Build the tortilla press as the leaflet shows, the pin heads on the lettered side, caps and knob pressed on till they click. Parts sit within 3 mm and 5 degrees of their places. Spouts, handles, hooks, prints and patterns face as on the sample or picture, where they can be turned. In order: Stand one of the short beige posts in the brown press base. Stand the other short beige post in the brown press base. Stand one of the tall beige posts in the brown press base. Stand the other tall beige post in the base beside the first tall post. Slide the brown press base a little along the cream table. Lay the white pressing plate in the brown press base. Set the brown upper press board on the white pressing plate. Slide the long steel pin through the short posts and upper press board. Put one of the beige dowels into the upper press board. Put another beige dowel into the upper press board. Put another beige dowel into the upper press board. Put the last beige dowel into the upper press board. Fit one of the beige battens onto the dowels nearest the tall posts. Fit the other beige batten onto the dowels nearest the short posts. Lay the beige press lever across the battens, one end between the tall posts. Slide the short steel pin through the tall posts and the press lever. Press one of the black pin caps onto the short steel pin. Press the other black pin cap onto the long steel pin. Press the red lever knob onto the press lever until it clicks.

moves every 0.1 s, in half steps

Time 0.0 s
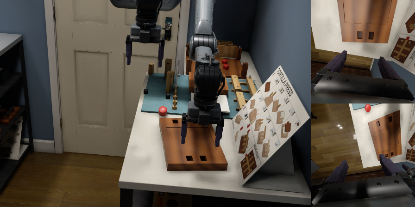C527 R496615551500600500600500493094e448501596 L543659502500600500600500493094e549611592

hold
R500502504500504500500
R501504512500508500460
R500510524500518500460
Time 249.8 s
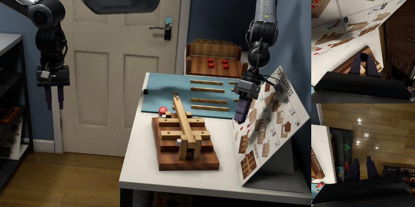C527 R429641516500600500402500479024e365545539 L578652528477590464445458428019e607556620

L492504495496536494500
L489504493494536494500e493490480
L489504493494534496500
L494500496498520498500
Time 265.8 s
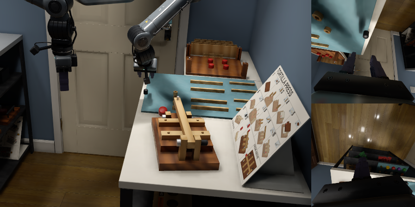C527 R429641550500600500473500596000e362546561 L498664649505571570400500507044e539562627

hold
hold
hold
L500510500
L500524500
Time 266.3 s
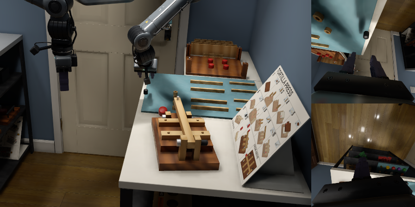C527 R429641550500600500473500596000e362546561 L499665648505571570400500507044e539562627

L500544500
L502562500
L500566500
L500558500
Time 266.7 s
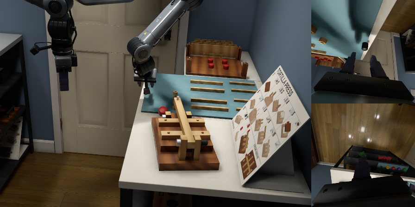C527 R429641550500600500473500596000e362546561 L499677648505571570400500507044e535571627

L500542498
L500528498
L502514500
hold
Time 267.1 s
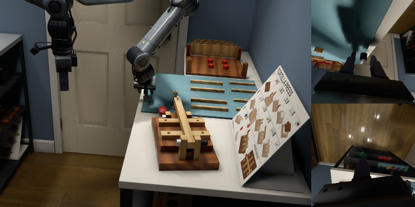C527 R429641550500600500473500596000e362546561 L499684648505571570400500507044e532576627

hold
L500500498500500500460
L500500500500500500460
L498500500500500500460
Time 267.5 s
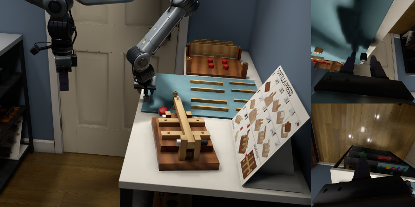C527 R429641550500600500473500596000e362546561 L499684648505571570400500507044e532576627

hold
L500500500500500500467
hold
hold
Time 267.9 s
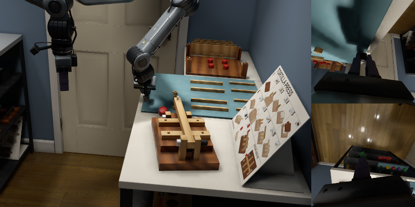C527 R429641550500600500473500596000e362546561 L499684648505571570400500507019e532576627

hold
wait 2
L500488500
L500472500
L500450500
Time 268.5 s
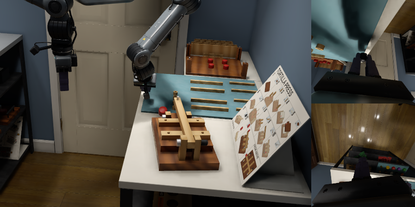C527 R429641550500600500473500596000e362546561 L499680648505571570400500507019e533573627

L500430500
L502422500
L500424500
L500442502
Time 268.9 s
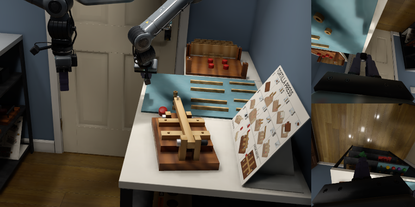C527 R429641550500600500473500596000e361546561 L499663648505571570400500508019e540562627

L500466502
L500484502
hold
L500500498
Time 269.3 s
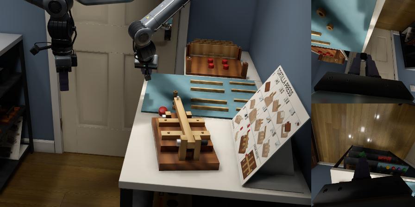C527 R429641550500600500473500596000e361546561 L499660648505571570400500507019e541559628

Le494492496
hold
L500500500
hold
hold
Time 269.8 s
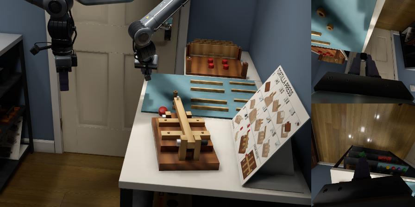C527 R429641550500600500473500596000e362546561 L499660648505571570400500507019e541558627

B504502500
B513509500
B524518500
B535525500
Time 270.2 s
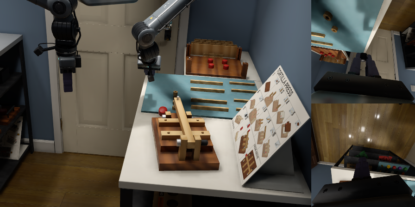C527 R434641548500600500473500596000e368546558 L505660646505571570400500508019e547558625

B542530501
B545532501
B543531500
B537527500
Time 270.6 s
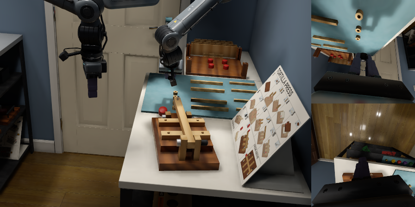C527 R457641538500600500473500596000e390546549 L527660637505571570400500507019e569558616

B528520500
B516511500
hold
hold
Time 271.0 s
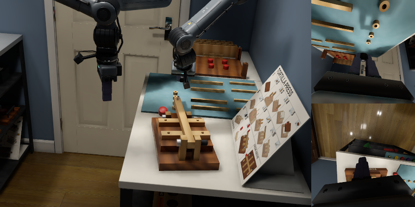C527 R466641535500600500473500596000e399546545 L537660633505571570400500507019e578558612

hold
hold
hold
hold
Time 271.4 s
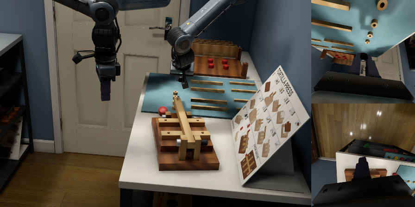C527 R466641535500600500473500596000e398546546 L536660633505571570400500507019e577558612

L502502496498502504500
L505502488495504510500
L509504479491508519500
L512508473488512525500
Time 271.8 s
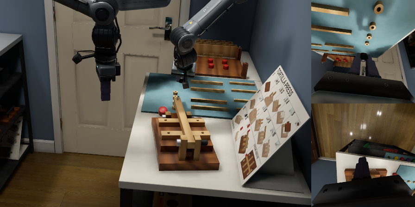C527 R466641535500600500473500596000e399546545 L537661631502574568401492511019e580557613

L514508469484512527500
L514508467482512529500
L514508467482514529500
L512508467482516529500
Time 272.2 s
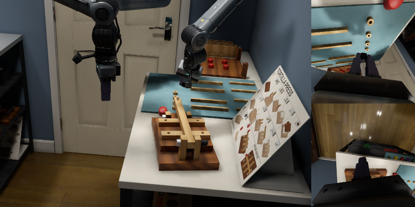C527 R466641535500600500473500596000e399546545 L540663624491581558406473523019e587554618

L512508467482516527500e534500522
L514508467482514525500e536508527
L514506469482514525500e536508527
L514506467480516526500e530498524
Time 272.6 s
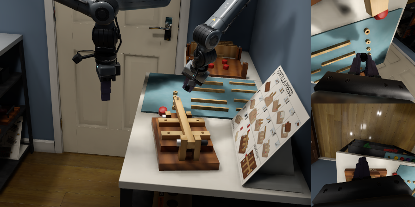C527 R466641535500600500473500596000e399546545 L543664616480585548417459539019e595554623

L512508467480516526500
L514506465478516526500
L514506465478516524500e528510528
R502502502 L514506467478516524500e528516532
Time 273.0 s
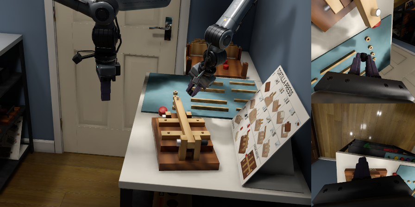C527 R466641535500600500473500596000e399546545 L546666609469588537432452556019e601555629

R509506509 L512506469478516522500e524512528
R522512521500502500500 L514506467476516522500
R541524535500506500500 L514506467476516522500
R558534550500506500500 L514504467475516520500
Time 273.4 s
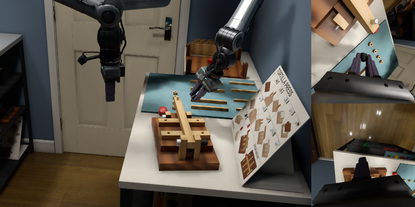C527 R469643538500600500474500597000e404547543 L548667602460587527446453570019e605557634

R566538557500506500500 L514504467475514520500
R568540559500508500500 L514506467473514520500
R569540561500508500500e589524482 L514506467473516518500
R569540561500508500500e589524488 L514504467473516518500e511516519
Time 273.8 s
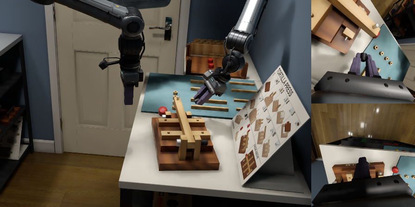C527 R486653552499600500480500598000e422552538 L552668594448584515464463586019e608558638

R566540559500508498500e590528496 L514504467471514518500e516528523
R568540559500508498500 L514504469471514516500e512522521
R568540559500506500500 L514504467471514516500e507520514
R566540557500506500500 L514504465471514516500e503516510
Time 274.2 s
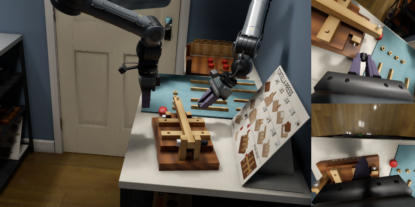C527 R501662566500600500486500599000e442559538 L555669587438579503479479595019e610563642

R558546552500506500500 L512504467471512514500
R543550539500506500500 L510508469471512512500
R524552522 L496524476477510510500
R509550507 L483540483486506507500
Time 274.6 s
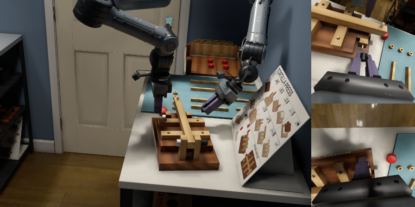C527 R511673574499600500490500599000e456568541 L556672580431572494489498599019e610568643

R500544500 L477540490494502504500
R500534500 L484532495
R500518500 L492516499
hold
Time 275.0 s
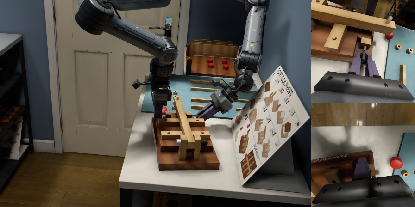C527 R511681575499600500490500599000e457573543 L552679579429570493490500600019e606574641

hold
hold
L500500500
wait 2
L498500500
hold
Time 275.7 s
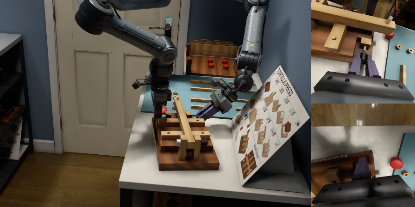C527 R511680574500600500490500599000e457573543 L552679579430571493490500599019e606574641

hold
hold
R506500504 L494502500
R510500505 L486502499
L482500497
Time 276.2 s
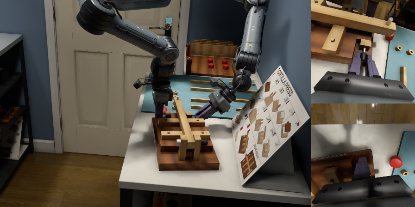C527 R512680575499600500490500599000e458573543 L550679579430571493490500599019e606574640

R502500502 L484500497
L484500497
L484500497
R506500500 L486500497
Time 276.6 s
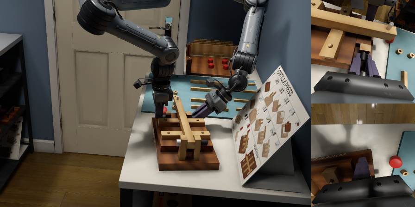C527 R512680575499600500490500599000e458574543 L547679578430571493490500599019e605574639

R510498499 L490500499
R514498501 L484500499
R520496501 L478500498
R524496502 L472500498
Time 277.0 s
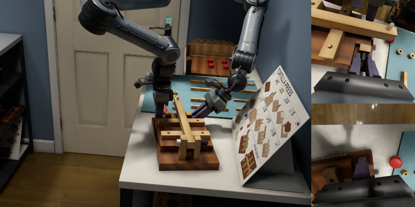C527 R512680575498600500490500599000e459574543 L547679578431572493489500599019e605574639

R526496502 L470500498
L470500498498502504500
R526496502
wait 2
R520498501 L478500498
